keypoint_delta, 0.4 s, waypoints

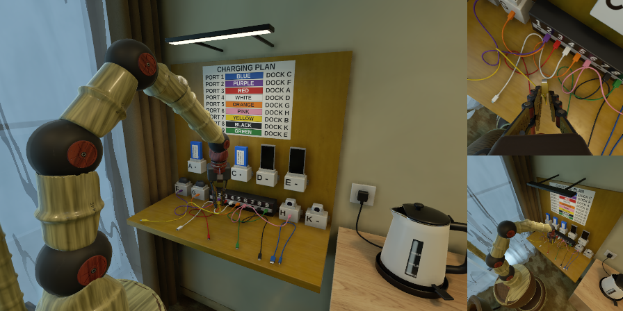R -64 447 895, -3 98 19, 99 0 15, 15. Base. Camera 552, 0 26 97, 100 0 0

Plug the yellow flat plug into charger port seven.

R564495495538500510508500486 B500499500
